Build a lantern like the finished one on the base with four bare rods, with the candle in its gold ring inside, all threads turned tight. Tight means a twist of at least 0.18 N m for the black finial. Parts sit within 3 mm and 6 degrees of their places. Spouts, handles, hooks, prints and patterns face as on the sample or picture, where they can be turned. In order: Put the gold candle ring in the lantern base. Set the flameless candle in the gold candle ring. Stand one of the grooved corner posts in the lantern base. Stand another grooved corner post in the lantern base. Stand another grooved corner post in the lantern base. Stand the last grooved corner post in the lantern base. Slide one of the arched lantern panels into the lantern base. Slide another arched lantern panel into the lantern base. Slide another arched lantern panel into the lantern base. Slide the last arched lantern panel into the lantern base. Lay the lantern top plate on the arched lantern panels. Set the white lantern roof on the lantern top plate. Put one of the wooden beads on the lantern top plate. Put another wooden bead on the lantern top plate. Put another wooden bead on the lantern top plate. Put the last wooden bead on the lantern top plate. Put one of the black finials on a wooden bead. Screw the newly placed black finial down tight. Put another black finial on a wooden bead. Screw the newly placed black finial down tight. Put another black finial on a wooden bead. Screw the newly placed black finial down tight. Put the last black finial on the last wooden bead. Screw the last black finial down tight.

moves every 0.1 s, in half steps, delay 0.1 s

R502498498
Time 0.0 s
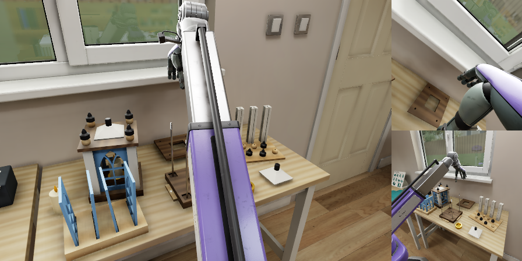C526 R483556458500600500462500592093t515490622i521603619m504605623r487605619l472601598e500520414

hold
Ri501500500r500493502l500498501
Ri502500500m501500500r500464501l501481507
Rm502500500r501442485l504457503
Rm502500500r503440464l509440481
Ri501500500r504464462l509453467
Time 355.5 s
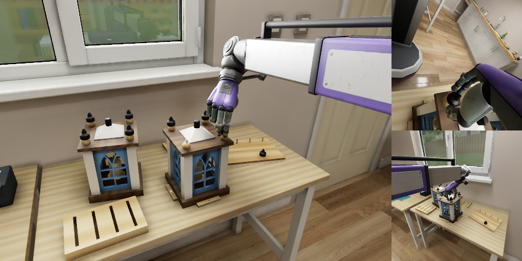C526 R520580414493600502474500404030t514525622i524570622m507570623r492532578l482532570e537527417

hold
hold
R502498500t501502500m500498500
Rt501504500i500498500m500496500
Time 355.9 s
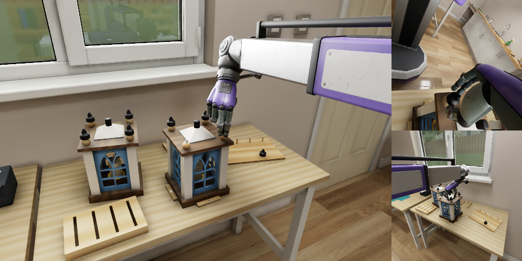C526 R520579413494600501475500403029t514526622i524570622m507569623r492532578l482532570e536527417

R502500500500502500500m500496500
Rt500504500m500496500
R502498498500504500500m500496500
R504498498500508500500t500498500i500499500m500498500
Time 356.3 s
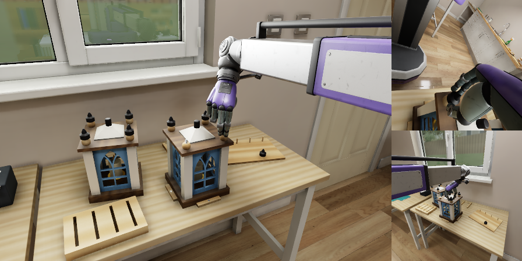C526 R520580414494600501474500404022t515529622i524568622m507565623r492532578l482532570e537527417

R504498498500522502500i500499501m500501500
R502498498502538502500i500499501
R502498498502566504500i500497500
R502498498502588504500i500494499
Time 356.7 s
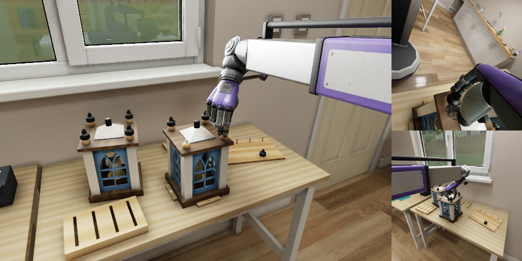C526 R520580414494600504450500413024t515527622i524566623m507566623r492532578l482532570e543527414

R502498496502608502500i500493499
R502498496502618502500i500497500
R500498498502622500500t501506499m499496499r500499498l500500499
R502498500500626500500t501513497i499496499m499493498r500499496l501499497
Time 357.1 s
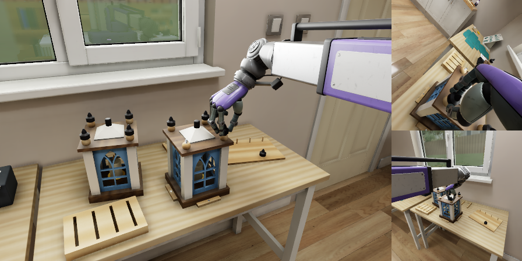C526 R520580413497600507407500463022t515527622i524563623m507566623r492532578l482532570e553527402

R502498500498626502500t502518495i498492498m499491497l502499496
R502498500496626502500t502516494r500499496l502499496
R500498500494624504500t503516494i498488497m500491497r500499496l502500496
R502498500496620506500r500499496l501499496
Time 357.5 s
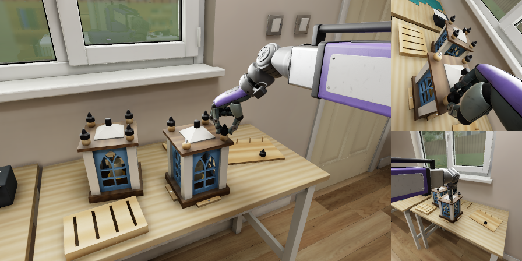C526 R521580414503600502416501555018t514531621i524564623m506563622r492530574l483531565e554526377

R502498500496616508500r500499496l501499496
R502498500498614508500r500499496l501499496
R502498498498616508500r500499496
R502498498500618508500r500499496
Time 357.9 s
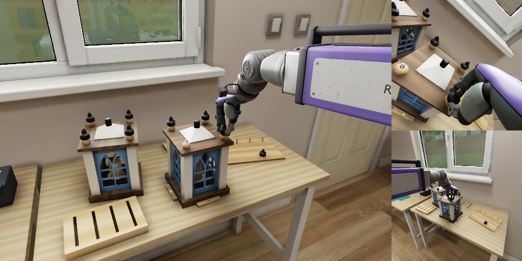C526 R521580413497600498480501598017t515531621i524563623m506563622r492529569l484530560e544527366

R502498498502620506500r500499496l500501499
R502498498504622504500
R502498498504624502500
R500498498502626502500r500500497l500501499
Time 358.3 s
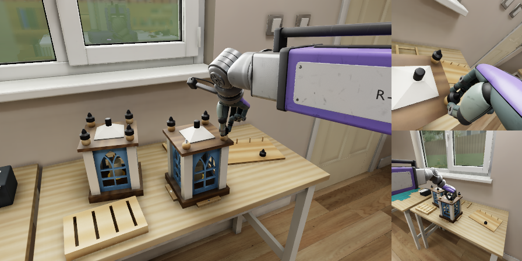C526 R521580413493600503549501587017t515531621i524563623m506562622r492528567l484530558e531527365

R500498498502626500500
R500498500500626498500
R500498500496624498500
R500498500492626498500m500493497r500501498
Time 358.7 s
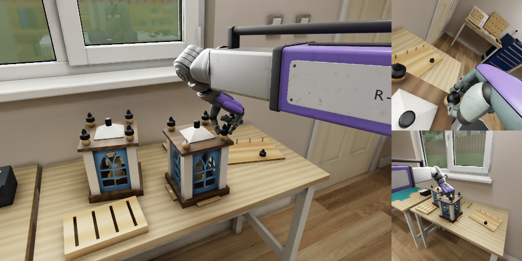C526 R521580413497600509598501520017t515530621i524563623m506562622r492528565l483531557e513527378

R500496500492596498500
R502496502496550498500
hold
hold
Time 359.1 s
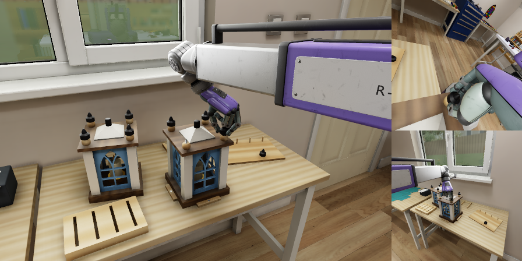C526 R520580413502600506594500467017t514530621i524563623m506562622r492529564l483531556e507528396

Rt503511496i498492498m500495498
hold
hold
Rt503512497
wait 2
Rt502509498i499495499m500497499
R502496500500498500500t501502500i500499500m500499500r500500499
R502496500500494500500t500499500i500501500m500501500r500500499
R504498500500488500500r499500500
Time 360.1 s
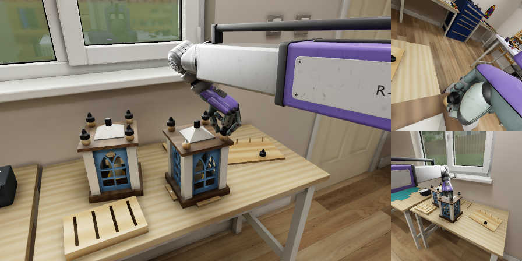C526 R520580414502600506595500469020t514529622i524564623m506564623r493529564l483531556e507527396

R504498500502472500500t500499500m500501500r499500500
R502498498502450500500i500501500r500500499
R502498498504420500500t500497500i500503500m500503500r500500499
R504498498504396502500t500497499m500504499
